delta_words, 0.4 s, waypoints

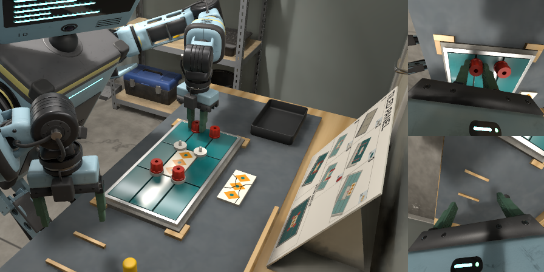R -221 543 533, 1 100 0, 99 -1 16, 90. L 3 615 977, 1 100 0, 83 -1 -55, 28. Base. Camera 666, 2 55 83, 100 -4 0

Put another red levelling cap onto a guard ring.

R tipaway 0 L up 10 tipaway 0 close 28 B500501500
